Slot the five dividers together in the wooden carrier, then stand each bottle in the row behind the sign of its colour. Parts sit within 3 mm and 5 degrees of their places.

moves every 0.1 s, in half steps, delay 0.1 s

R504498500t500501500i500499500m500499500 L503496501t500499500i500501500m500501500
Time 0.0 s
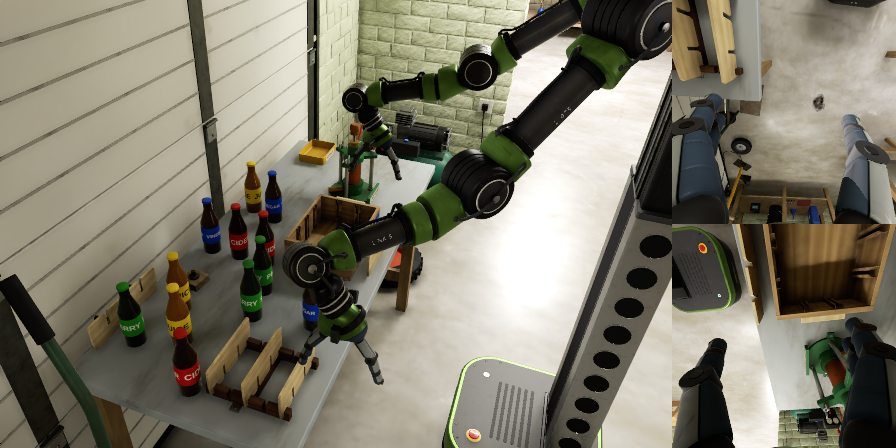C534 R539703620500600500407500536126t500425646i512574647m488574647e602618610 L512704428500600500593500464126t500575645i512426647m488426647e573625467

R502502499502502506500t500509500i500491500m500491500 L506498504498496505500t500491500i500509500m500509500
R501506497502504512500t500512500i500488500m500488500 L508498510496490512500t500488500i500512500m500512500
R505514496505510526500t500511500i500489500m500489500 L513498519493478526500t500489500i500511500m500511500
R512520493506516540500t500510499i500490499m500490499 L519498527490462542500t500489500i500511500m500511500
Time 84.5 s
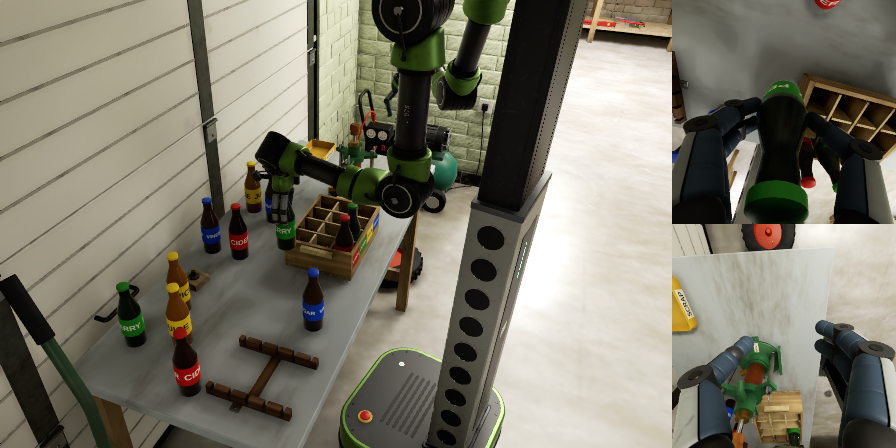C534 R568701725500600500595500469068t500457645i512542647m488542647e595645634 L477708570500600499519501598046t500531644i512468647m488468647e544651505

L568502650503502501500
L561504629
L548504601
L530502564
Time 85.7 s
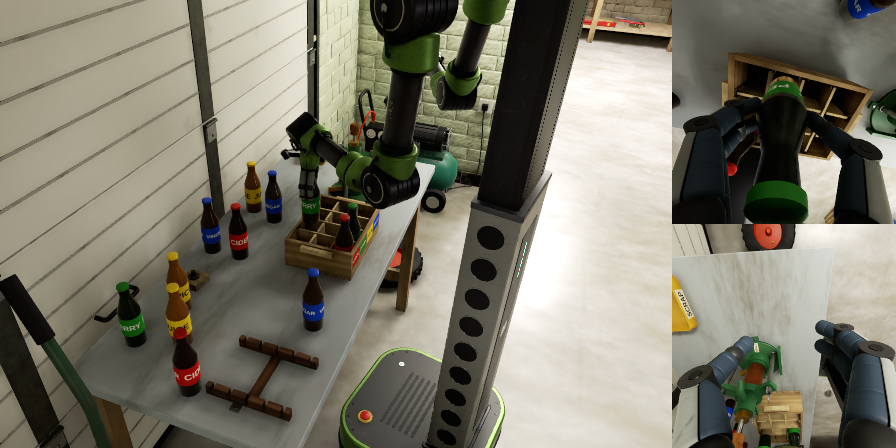C534 R568701725500600500595500469068t500457645i512542647m488542647e595645634 L490710599499600499520501598046t500531644i512468647m488468647e538651512

L502580499
L501600497
L501608497
L501592497
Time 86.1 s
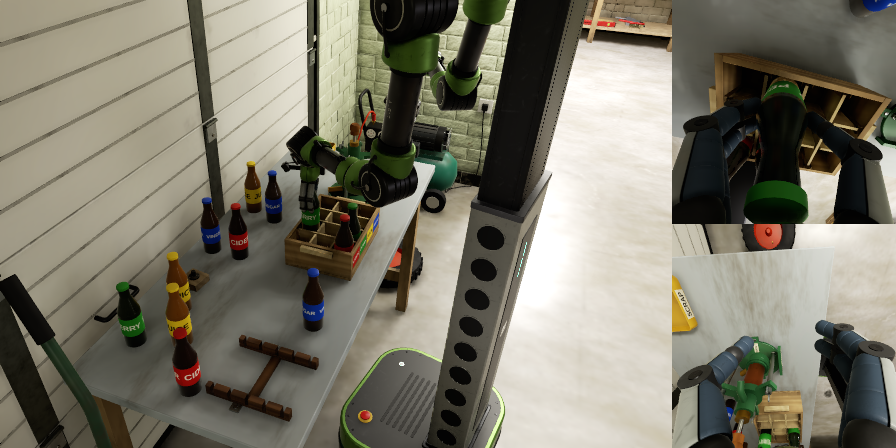C534 R568701725500600500595500469068t500457645i512542647m488542647e595645634 L490724599499600498520502598046t500531644i512468647m488468647e536651514

L501568497
L501538497
hold
hold
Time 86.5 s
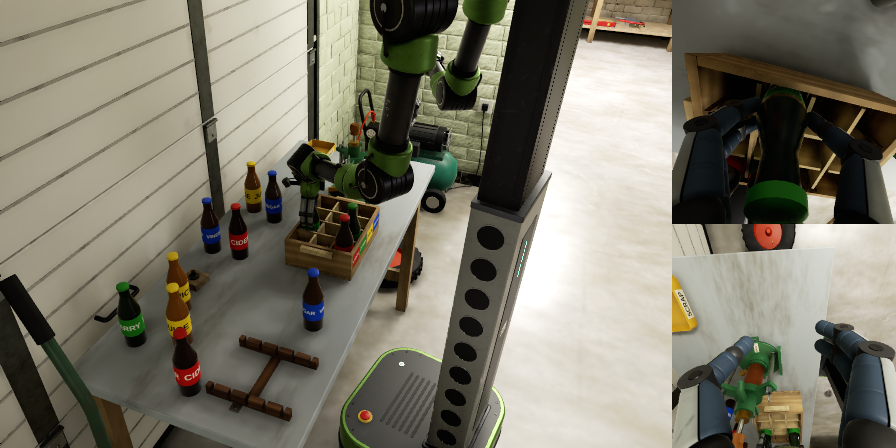C534 R568701726500600500595500469068t500457645i512542647m488542647e595645634 L490733599499600498520502598046t500531644i512468647m488468647e535651515

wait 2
L501500497t500487497i500512497m500512497
L501500497500502500500t500499500i500501500m500501500
Lt500501500i500498500m500498500
L500498496t500502500i500497500m500497500
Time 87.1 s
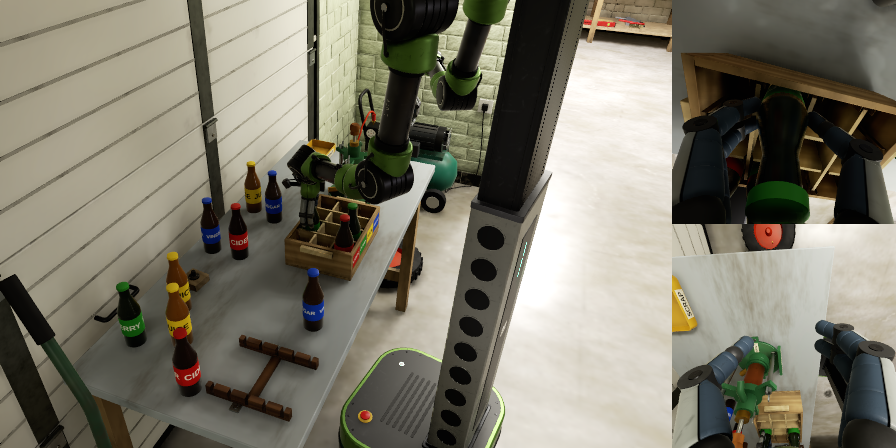C534 R568701725500600500595500469068t500457645i512542647m488542647e595645634 L490733599499600499521502598050t500533645i512467647m488466647e535650516

L500492496t500503500i500496500m500496500
L500482496t500508500i500492500m500493500
L501468497t500510500m500493500
L501454497t500507501
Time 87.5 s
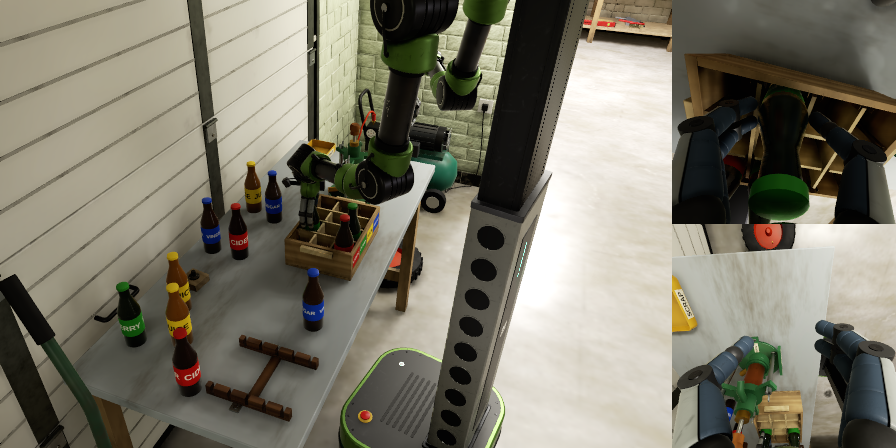C534 R568701725500600500595500469068t500457645i512542647m488542647e595645634 L490731599499600499521502598063t500540645i512460647m488460647e535651515

L501438497
L499424496
L494416496
L486414492500502500500
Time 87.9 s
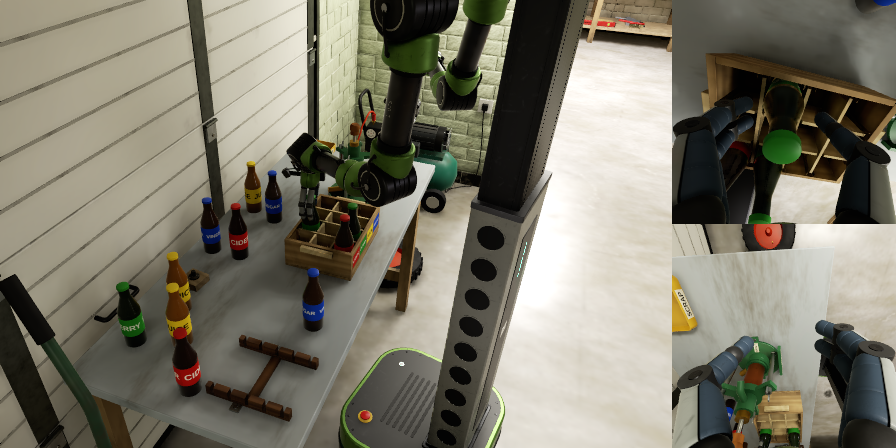C534 R568701725500600500595500469068t500457645i512542647m488542647e595645634 L490721599499600499521501598068t500543646i512458647m488458647e537651513

L476424488500506500500
L463434482500508500500
L446450471500512500500
L433462457500516500500
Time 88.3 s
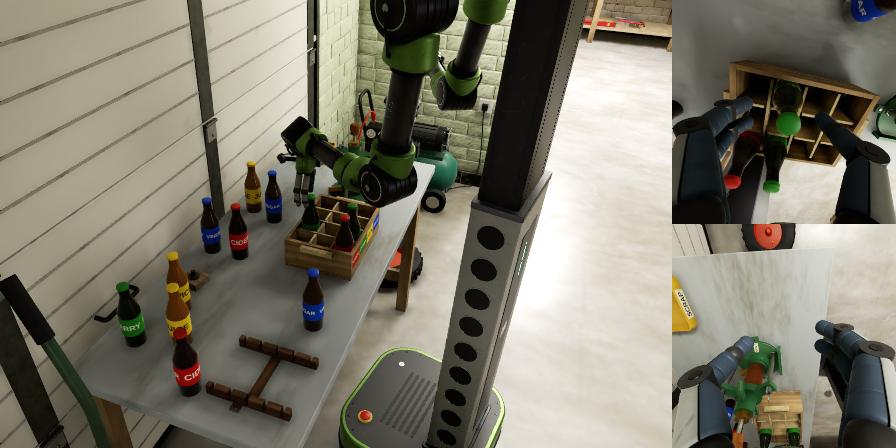C534 R568701725500600500595500469068t500457645i512542647m488542647e595645634 L485710597499600499525501597068t500543646i512458647m488458647e536651513

L424474434500520500500
L419480415502524499500
L422488394502528499500
L426492382502530499500
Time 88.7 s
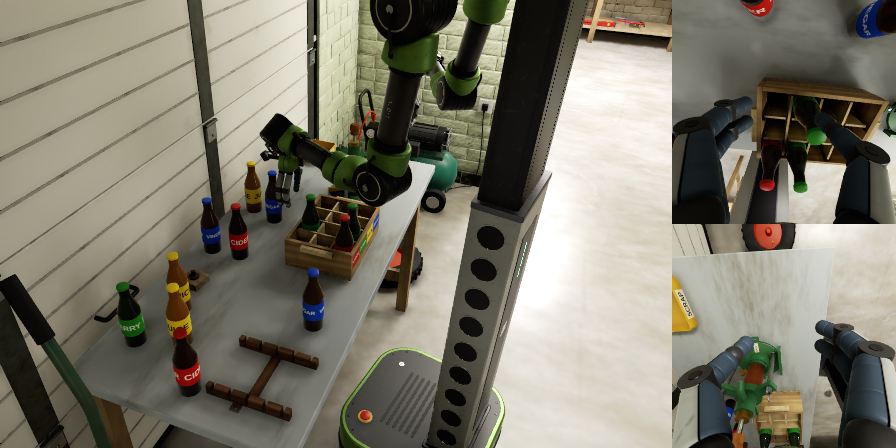C534 R568701726500600500595500469068t500457645i512542647m488542647e595645634 L472707586499600500536500593068t500543646i512458647m488458647e533651514

L439494377500528500500
L453494381500526500500
L470494392499522498500
L483494402499518498500
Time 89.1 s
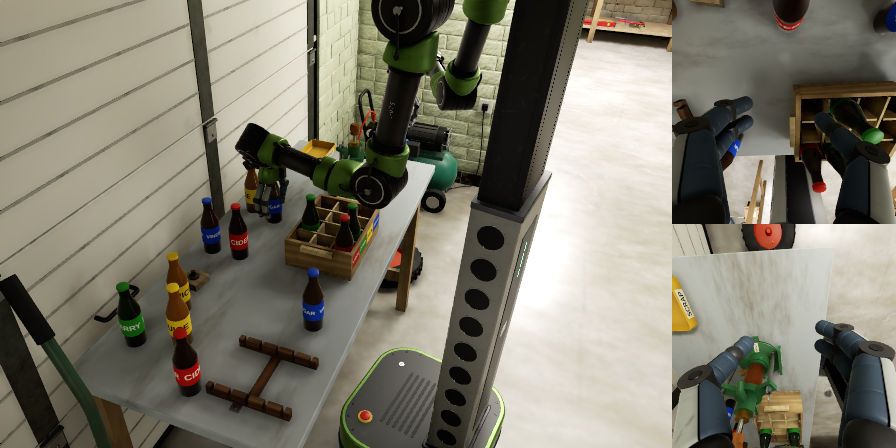C534 R568701725500600500595500469068t500457645i512542647m488542647e595645634 L464706568499600501549500587068t500543646i512458647m488458647e532651512

L493496417497512499500
L500496432498510501500
L502496454
hold
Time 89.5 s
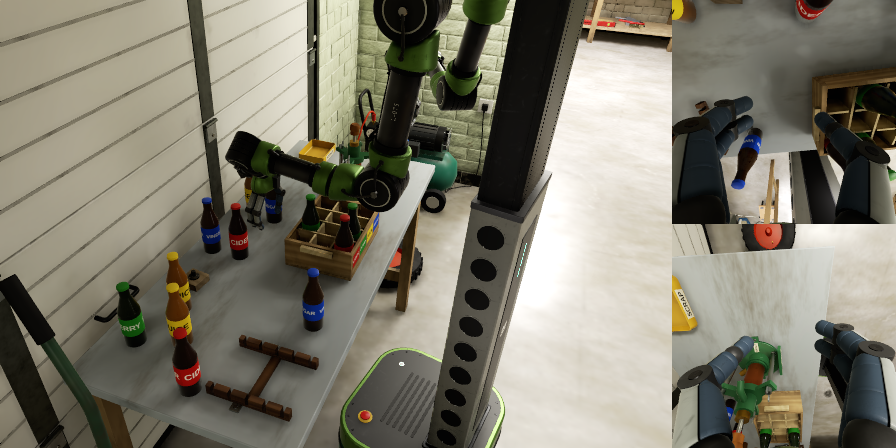C534 R568701725500600500595500469068t500457645i512542647m488542647e595645634 L463705556500600501554500584068t500543646i512458647m488458647e534651510

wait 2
L501500497
hold
B501500499
B507502494
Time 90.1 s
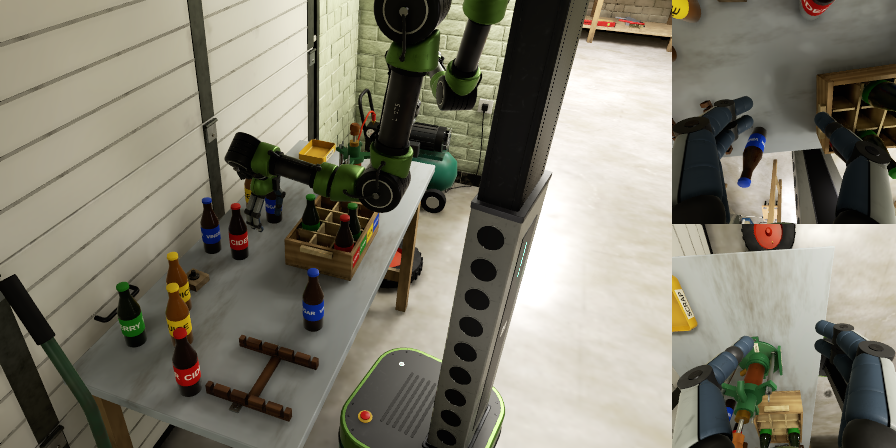C534 R568701725500600500595500469068t500457645i512542647m488542647e595645634 L463705555499600500555500584068t500543646i512458647m488458647e534651510

B519506484
B533511473
B543514465
B548515461
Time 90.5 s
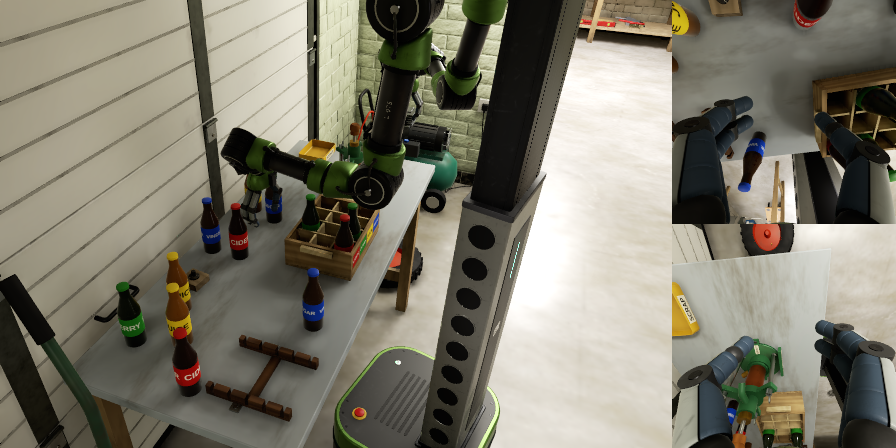C534 R570701728499600500593500464068t500457645i512542647m488542647e589645636 L456705564499600500559500581068t500543646i512458647m488458647e520651516

B548514461
B543512465
B532509473
B517505485
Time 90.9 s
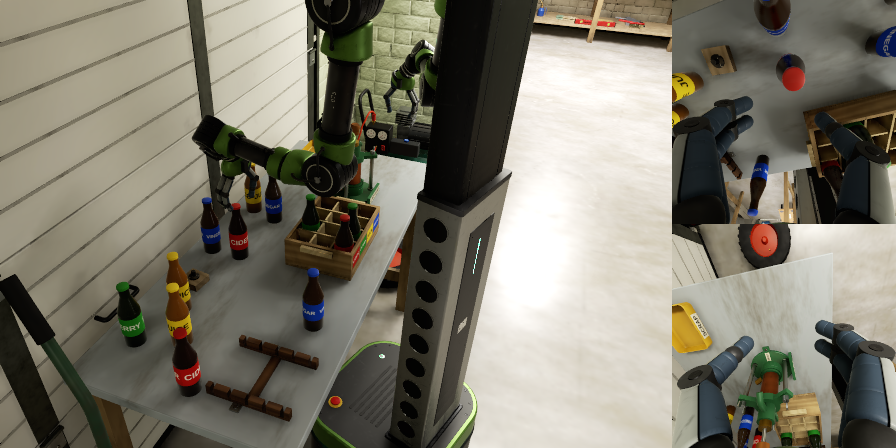C534 R568701735501600499589499454068t500457645i512542647m488542647e581645641 L437706584500600500567500574068t500543646i512458647m488458647e501651528

hold
hold
hold
hold
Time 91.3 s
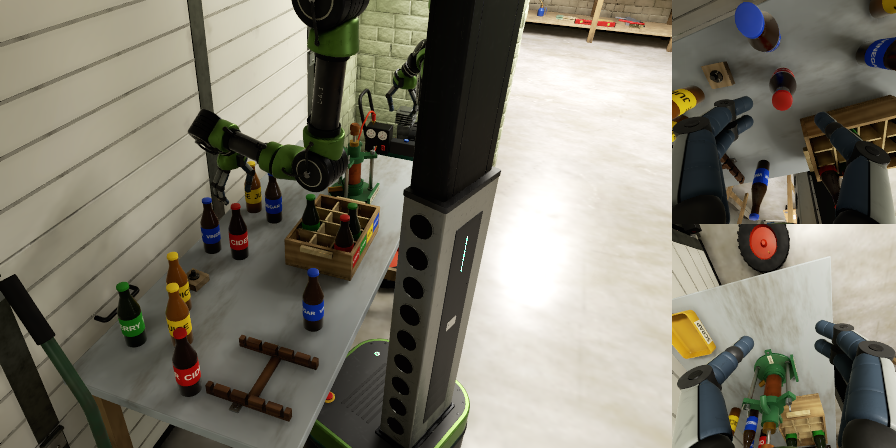C534 R571701735500600500588500453068t500457645i512542647m488542647e581645641 L438705586499600500568500573068t500543646i512458647m488458647e500651529

hold
hold
hold
hold
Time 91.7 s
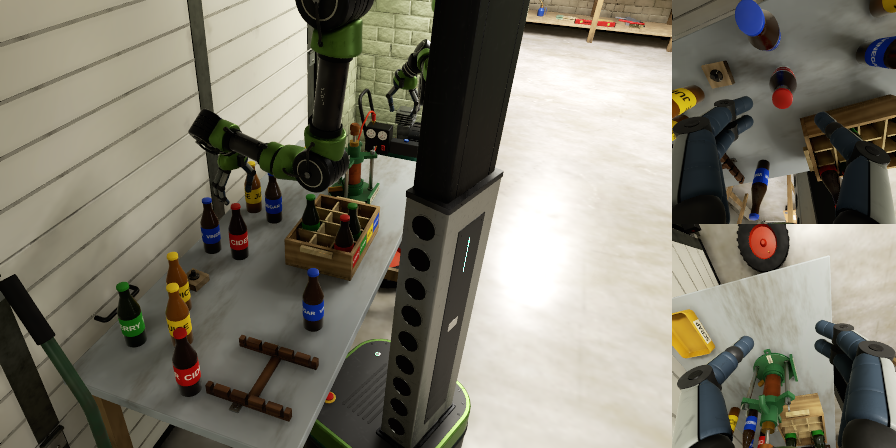C534 R569701736500600499588499453068t500457645i512542647m488542647e581645641 L436706587500600500568500573068t500543646i512458647m488458647e499651529

hold
hold
hold
hold
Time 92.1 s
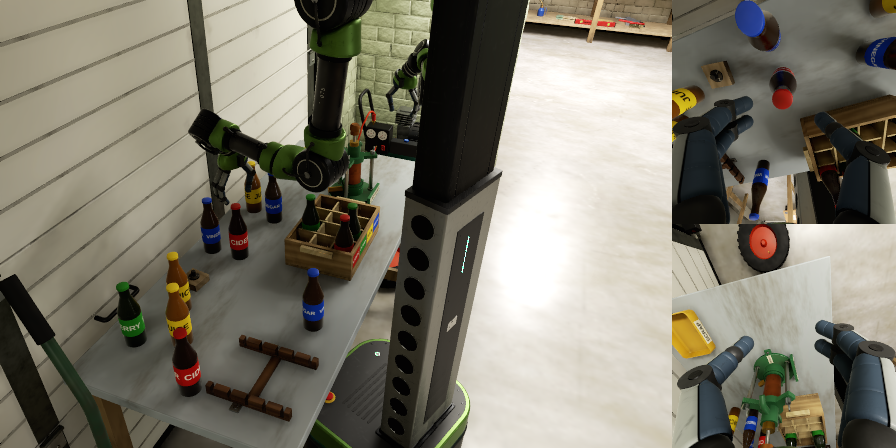C534 R570701736500600500588500453068t500457645i512542647m488542647e581645641 L437705586499600500568500573068t500543646i512458647m488458647e499651529

hold
L494538500t500495500i500505500m500505500
L492574501
L492606501t500495500m500505500
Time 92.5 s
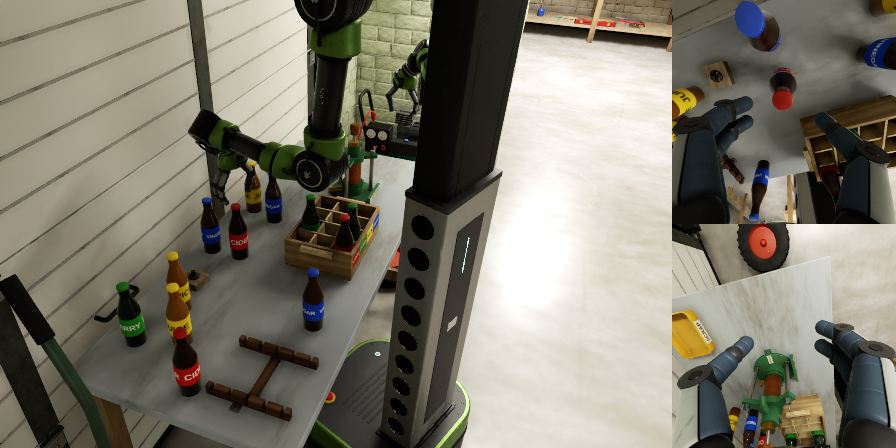C534 R570701736500600500588500453068t500457645i512542647m488542647e581645641 L436708587500600500569500573065t500541646i512460647m488460647e499651530

L494618500t500494499i500505499m500505499
L497622499500500500500t500499500i500501500m500501500
L499618498
L501590497
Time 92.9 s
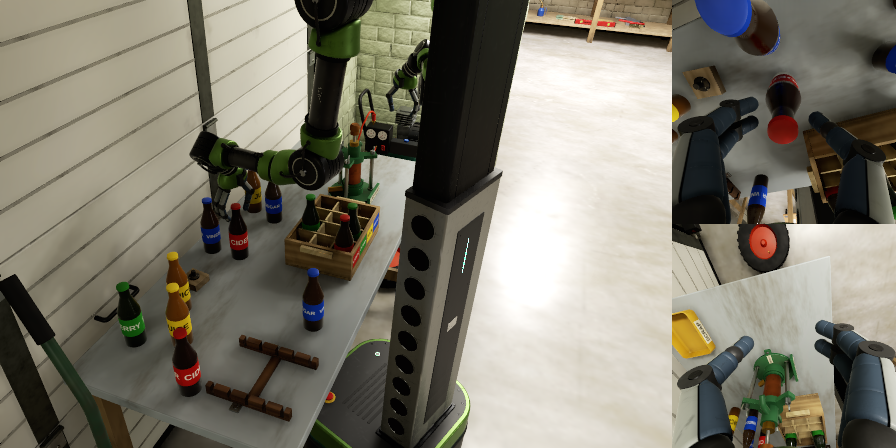C534 R570701736500600500588500453068t500457645i512542647m488542647e581645641 L435726587500600500568500573056t500537645i512464646m488464646e495650532

R501498497 L501556497
hold
hold
hold
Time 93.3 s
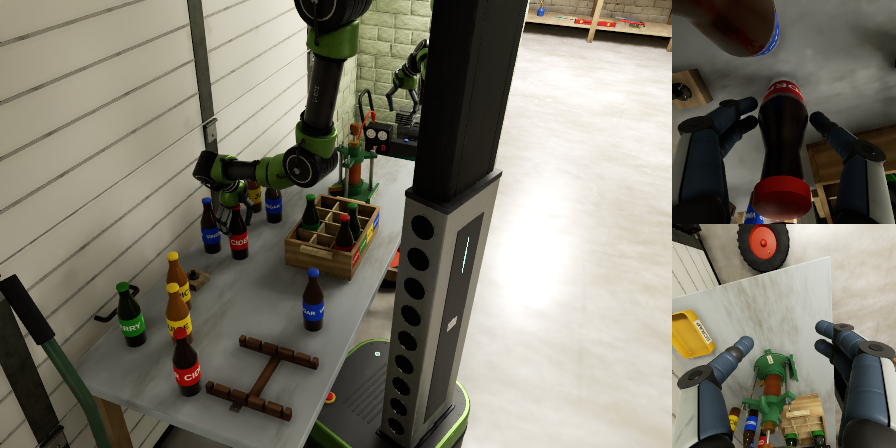C534 R570701736500600500588500453068t500457645i512542647m488542647e581645641 L435735587500600500568500573057t500538646i512463647m488463647e493650533

hold
hold
L499502498t500496500i500504500m500504500
Lt500495500i500505500m500505500
Lt500495500i500505500m500505500
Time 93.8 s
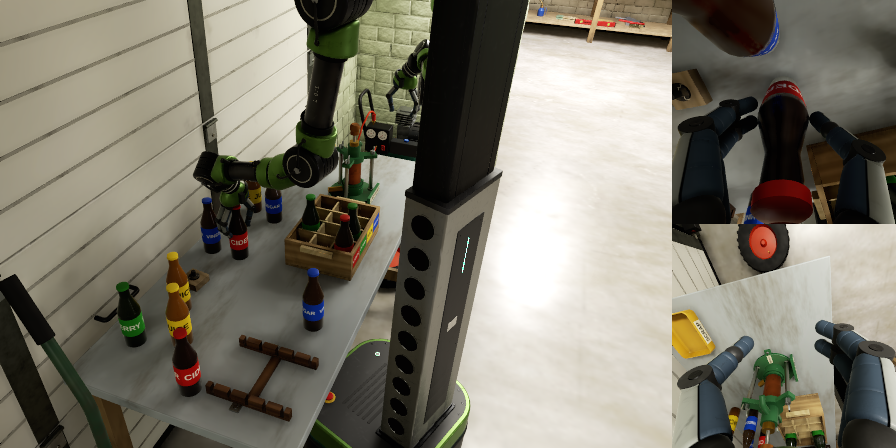C534 R570701736500600500588500453068t500457645i512542647m488542647e581645641 L435736587500600500568500573055t500536646i512465647m488464647e493650533

L501500497t500495500i500505500m500505500
Lt500500499i500505500m500501500
Lt500498500i500501500
Lt500488497i500508498m500509498
L501498497t500478494i500515496m500517496
L501486497t500471490i500521494m500522494
L501466497t500473491
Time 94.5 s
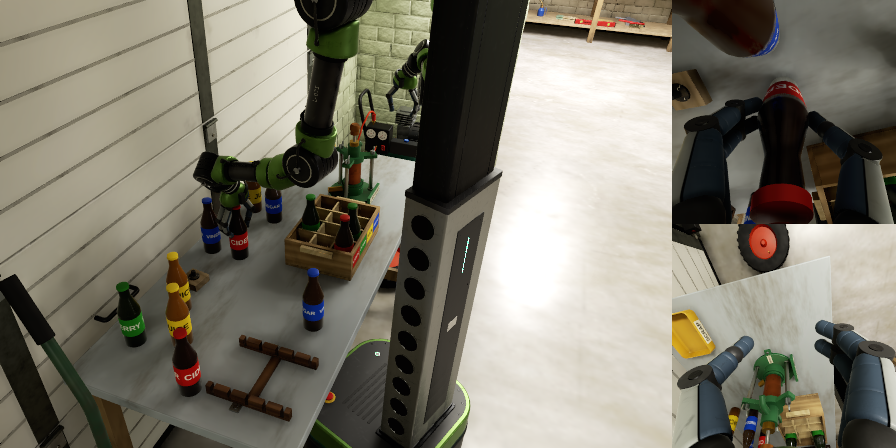C534 R570701736500600500588500453068t500457645i512542647m488542647e581645641 L436736587500600500568500573046t500532645i512469647m488468646e493650533

L504432499500504500500t500473491i500522494m500523494
L514404497500508500500
L540382494500516500500
L569380491500522500500
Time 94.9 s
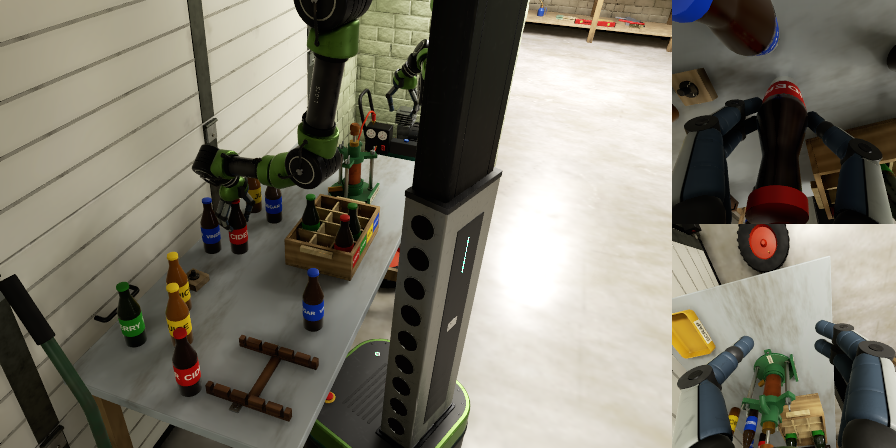C534 R570701736500600500588500453068t500457645i512542647m488542647e581645641 L436726587500600500570500571046t500531645i512469647m488468646e497651530

L601392490500530500500
L625414487500532500500
L642442486500536500500
L652466484500534500500
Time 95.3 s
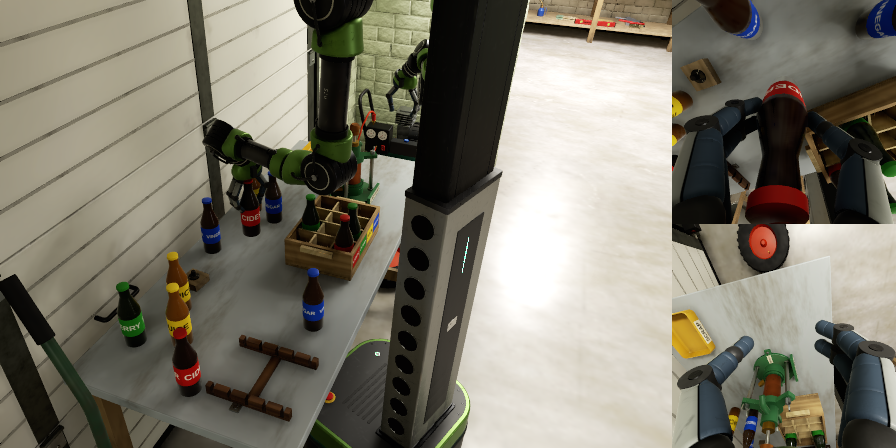C534 R570701736500600500588500453068t500457645i512542647m488542647e581645641 L451710586499600500580501560046t500531645i512469647m488468646e509651523

L650484485499532498500
L644496485499528498500
L619502488499522498500
L592506489502516499500
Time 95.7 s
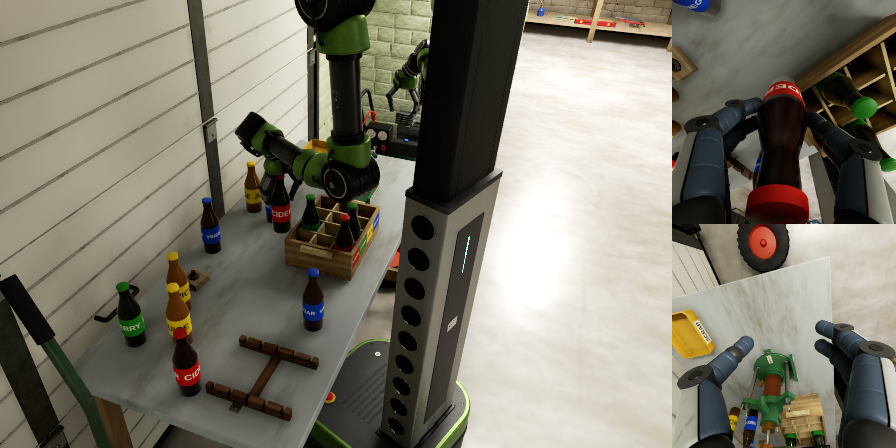C534 R570701736500600500588500453068t500457645i512542647m488542647e581645641 L474708584499600499589501546046t500531645i512469647m488468646e518649511

L557504494
hold
hold
L503498497499500498500
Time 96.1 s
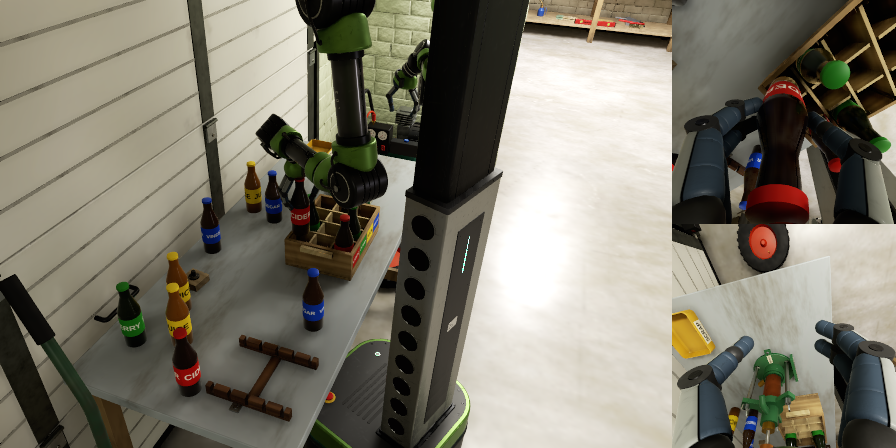C534 R570701736500600500588500453068t500457645i512542647m488542647e581645641 L484709583499600500591501541046t500531645i512469647m488468646e520648506

hold
hold
L502508499
L503522501499500503500
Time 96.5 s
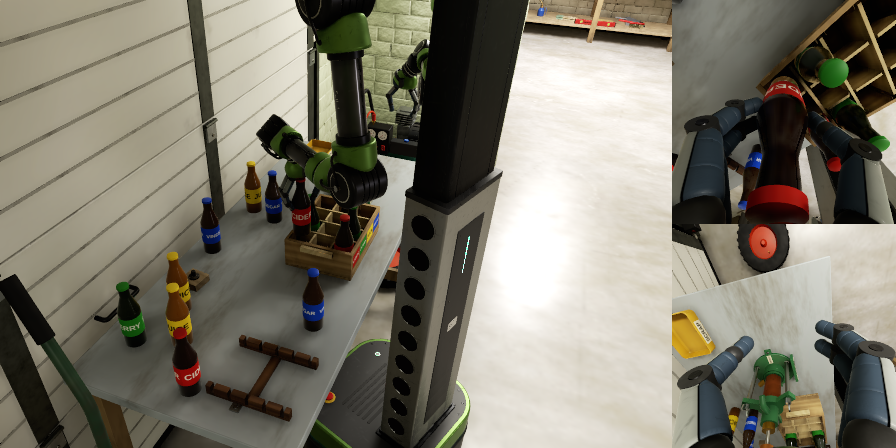C534 R570701736500600500588500453068t500457645i512542647m488542647e581645641 L484709583500600499591500541046t500531645i512469647m488468646e519648507

L503552501
L502580499
L501602497
L501610497
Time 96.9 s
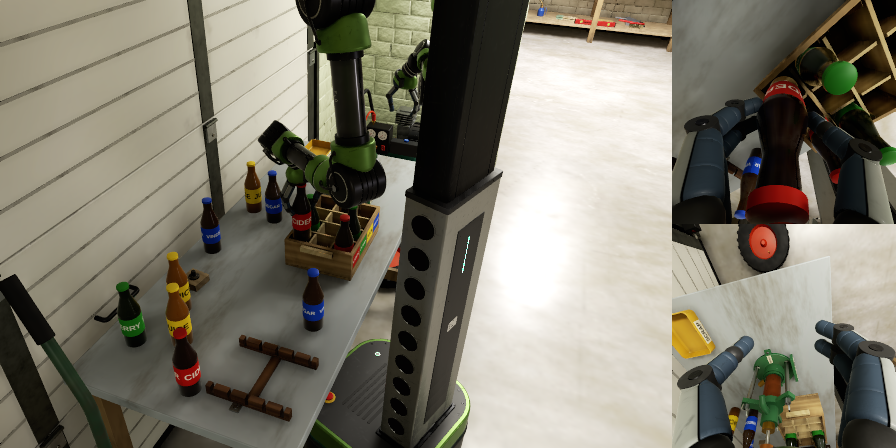C534 R570701736500600500588500453068t500457645i512542647m488542647e581645641 L484718583499600499591502541046t500531645i512469647m488468646e518648508

L501592497
L501568497
L501538497
hold
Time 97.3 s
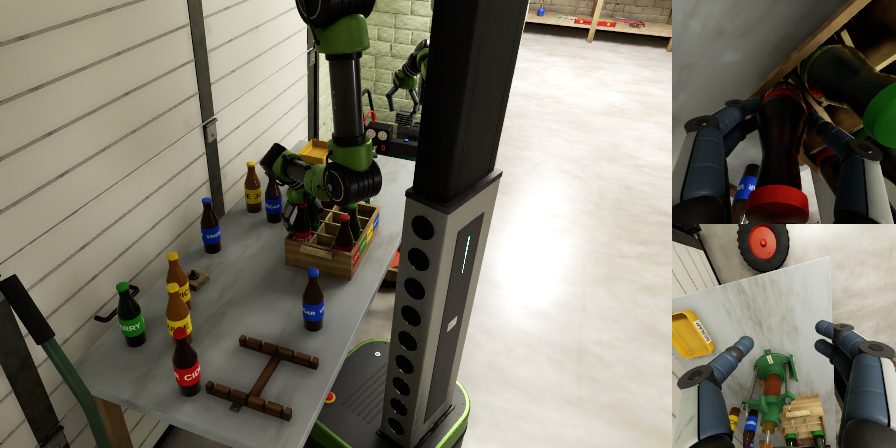C534 R570701736500600500588500453068t500457645i512542647m488542647e581645641 L484732583499600499591502541046t500531645i512469647m488468646e516649510

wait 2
L500498496
hold
L500500496t500480495i500517496m500517496
L501500497500502500500t500493499i500506499m500506499
